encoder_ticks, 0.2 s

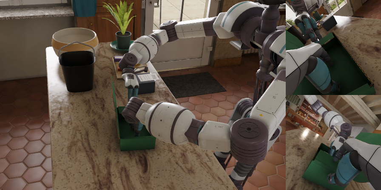R joints 59 58 -66 103 126 -38 -66, 607 -118 84, 11 48 -87, 20 84 50, 29, tips 21 27 153, 21 99 156, 8 54 93. L joints 79 36 -86 90 105 -59 -57, 635 23 23, 1 0 -100, 18 98 0, 39, tips 22 -18 154, 22 -98 155, 9 -55 93. Torso joints 568. Base. Camera 947 1042 938, -27 -79 -55, -95 30 3
2716,2705,1295,3224,3486,1614,1300,29,21,27,153,21,99,156,8,54,93,2943,2461,1071,3069,3248,1373,1404,39,22,-18,154,22,-98,155,9,-55,93,568,0,0,2048

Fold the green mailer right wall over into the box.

2709,2691,1293,3210,3484,1616,1287,27,22,28,154,21,95,156,8,55,93,2935,2458,1066,3062,3241,1380,1400,45,24,-15,154,21,-105,155,9,-55,93,566,0,0,2048
